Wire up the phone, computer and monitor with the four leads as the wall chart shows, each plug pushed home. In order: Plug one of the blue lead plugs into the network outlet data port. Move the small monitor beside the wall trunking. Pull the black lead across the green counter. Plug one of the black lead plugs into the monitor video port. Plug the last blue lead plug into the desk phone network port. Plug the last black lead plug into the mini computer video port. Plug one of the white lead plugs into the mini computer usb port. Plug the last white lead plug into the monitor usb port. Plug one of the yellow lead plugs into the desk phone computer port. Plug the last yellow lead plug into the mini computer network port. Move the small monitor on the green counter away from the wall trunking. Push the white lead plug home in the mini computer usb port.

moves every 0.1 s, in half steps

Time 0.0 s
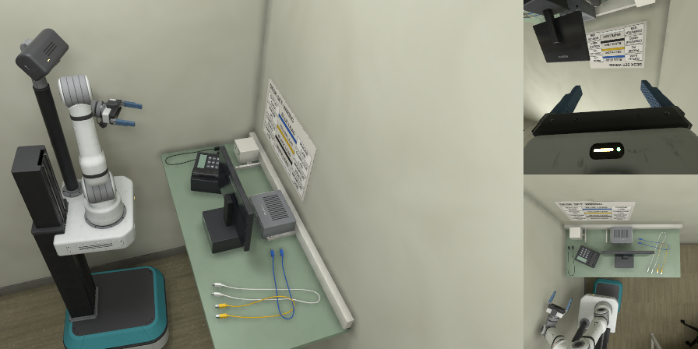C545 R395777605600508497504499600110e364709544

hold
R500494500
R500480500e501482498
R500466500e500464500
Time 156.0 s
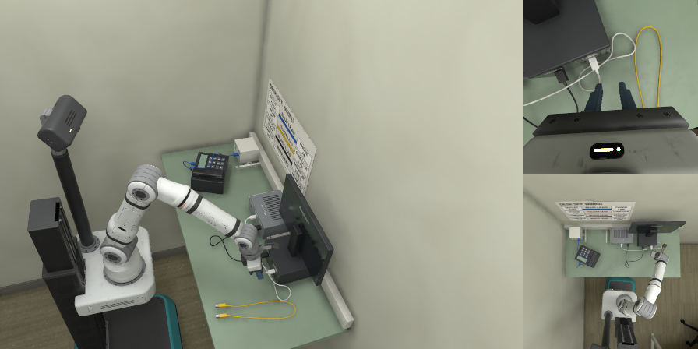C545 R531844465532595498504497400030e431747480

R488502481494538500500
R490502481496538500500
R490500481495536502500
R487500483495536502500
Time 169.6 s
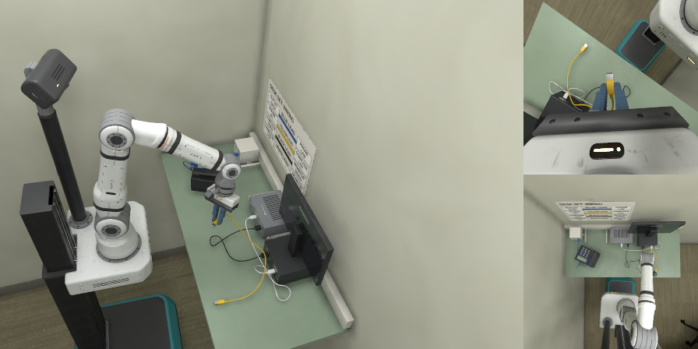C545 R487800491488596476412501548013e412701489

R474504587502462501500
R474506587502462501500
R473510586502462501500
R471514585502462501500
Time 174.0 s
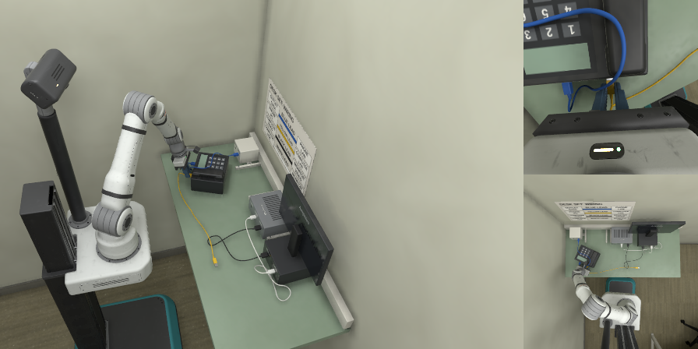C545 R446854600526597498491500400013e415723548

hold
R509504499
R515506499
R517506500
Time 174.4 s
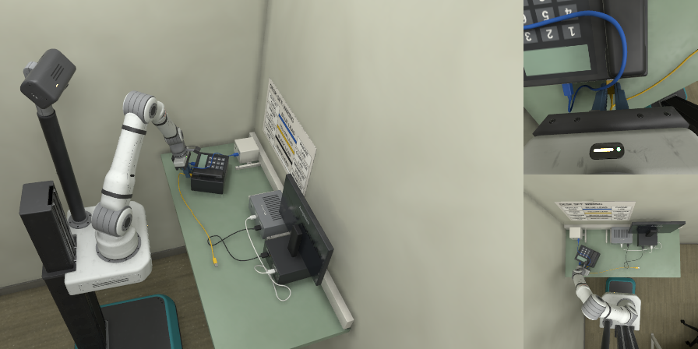C545 R447854600526597498491500400013e415723548

R518506498499500502500
R518506498
R520506499499500502500
hold
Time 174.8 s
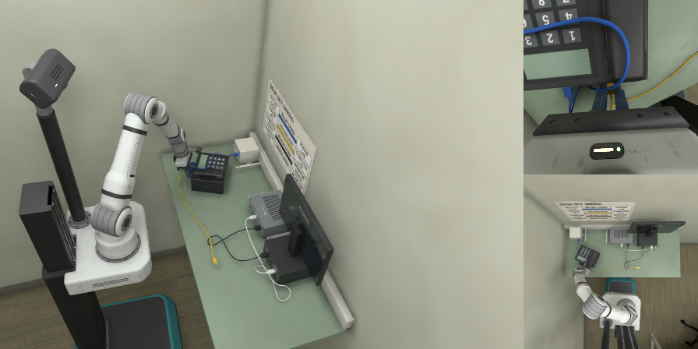C545 R448854599524597498491500400013e417723548

hold
hold
hold
hold
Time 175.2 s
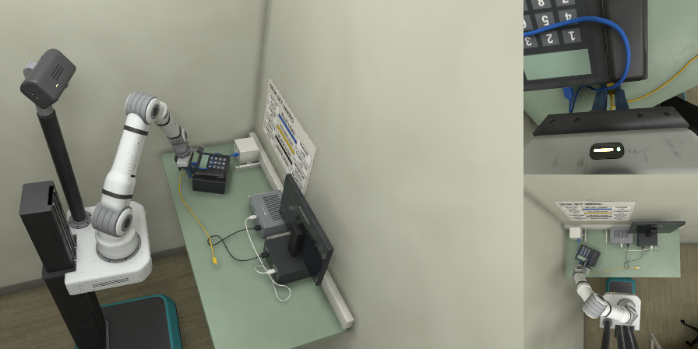C545 R449854599524597498491500400013e417723548

R502502501
R497500501
R497498501
hold
hold
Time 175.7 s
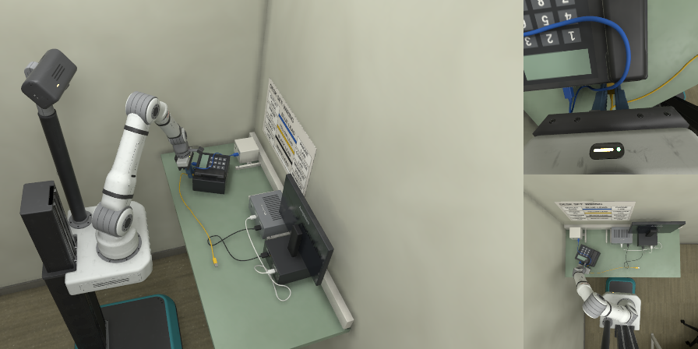C545 R449854599524597497491499400013e417723548

R500498500502500501517
R502498501
hold
R500496500
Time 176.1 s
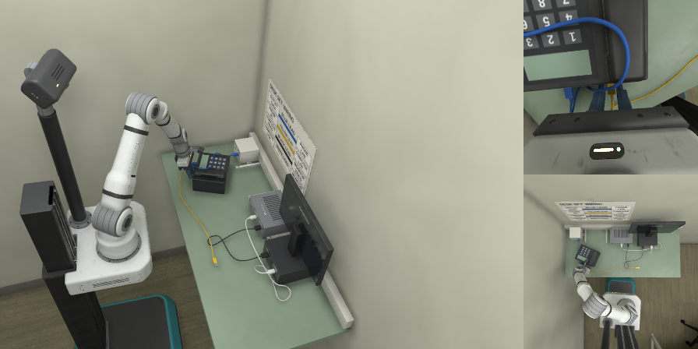C545 R450854600524597498491500400024e417723547

R489484500
R476466502
R465452502
R463452501
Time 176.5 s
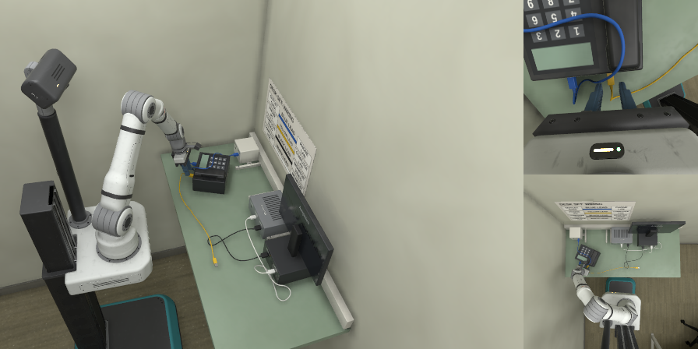C545 R445848600524597498491500400030e413719544

R476470502
hold
R500500500
hold
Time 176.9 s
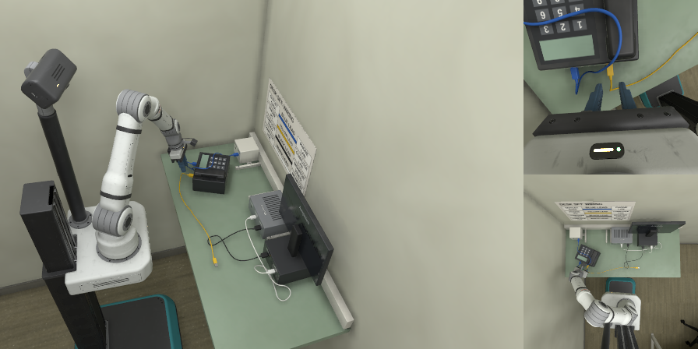C545 R442844600524597498491500400030e411717541

R501494498
R502468494500504500500
R507444486500510500500
R518444456500518500500
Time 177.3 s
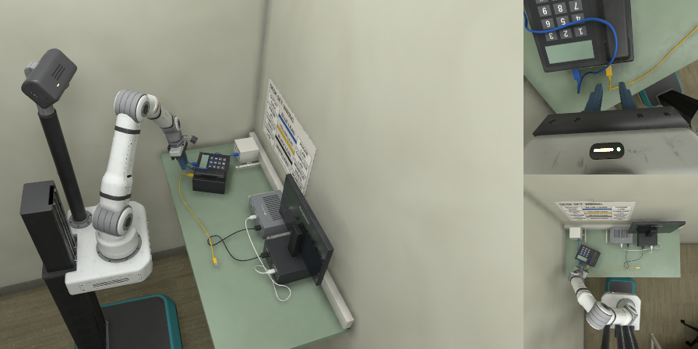C545 R443837599524597497487500401030e410715537

R530462424499524502500
R538486408499528502500
R540502402500528500500
R540512402500528500500
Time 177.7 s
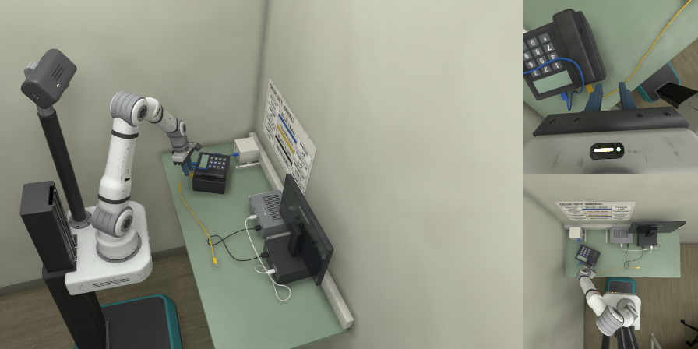C545 R451833580522597493468500405030e412709525

R540514402500528500500
R540516402498528499500
R540514402498528499500
R538514403499528502500
